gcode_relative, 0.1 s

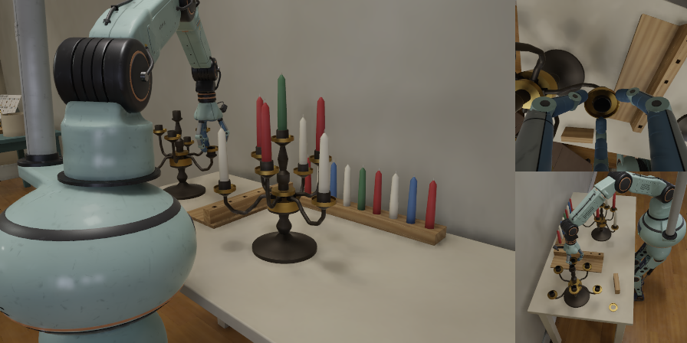R 493 415 908, 3 2 -100, -25 -97 -3, 48, tips 0 -31 146, 28 16 146, -28 16 146. Base. Camera -287 -653 1172, 66 71 -26, 73 -69 -3

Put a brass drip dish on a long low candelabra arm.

G91 G1 X-0.1 Y0.2 Z-2.4 A0.0 B0.0 C0.0 S33.2
